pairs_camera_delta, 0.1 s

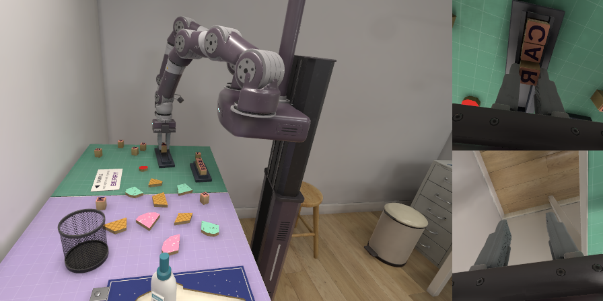R -339 -155 1306, -11 91 39, 15 40 -90, 49. L -285 -20 1095, -11 92 38, 93 -5 37, 23. Base. Camera 1392, 11 -91 -39

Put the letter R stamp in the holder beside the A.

R: position x=+0 y=+0 z=+0 | L: position x=-1 y=+6 z=+3 rotation rx=+0.1 ry=+0.0 rz=+0.1 grip=-23
